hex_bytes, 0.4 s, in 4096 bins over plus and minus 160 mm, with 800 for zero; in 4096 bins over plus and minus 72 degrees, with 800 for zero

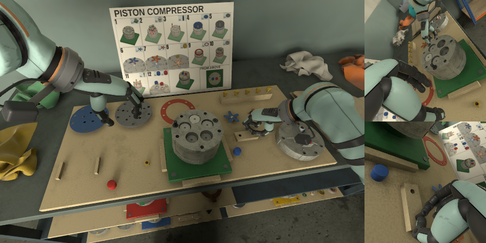R 224 434 307, 0 100 0, -81 0 59, 0, tips 15 29 90, 16 45 91, 6 36 57. L -120 262 222, 0 100 -1, -89 -1 -46, 38, tips 13 -13 105, 18 -64 106, 3 -64 105. Base. Head -1 37. Camera 460, 0 78 63, 100 0 0

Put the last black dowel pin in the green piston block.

7FC80A77F800800800FFF8008008008008008008008017EC800800800800800800858800800800800800800800800800800800800800800
